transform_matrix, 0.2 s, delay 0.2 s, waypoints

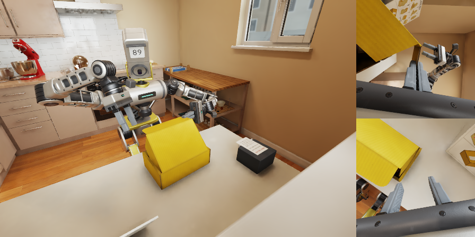R 470 -233 1026, 37 14 -92, 70 -69 17, 52. L 446 37 961, 24 -97 6, -21 0 98, 2. Base. Camera 999 -370 1309, -74 49 -45, 57 82 -3
right matrix: 0.612 0.701 0.367 0.470 0.708 -0.692 0.141 -0.233 0.353 0.173 -0.919 1.026; gripper: 0.052
left matrix: 0.946 -0.214 0.243 0.446 0.250 0.003 -0.968 0.037 0.207 0.977 0.057 0.961; gripper: 0.002
base: 0.000 0.000 0.000

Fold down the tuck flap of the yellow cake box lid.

right matrix: 0.392 0.903 0.176 0.469 0.902 -0.415 0.118 -0.140 0.179 0.112 -0.977 1.012; gripper: 0.064
left matrix: 0.704 -0.687 0.182 0.448 0.252 0.002 -0.968 0.037 0.664 0.727 0.175 0.932; gripper: 0.000
base: 0.000 0.000 0.001
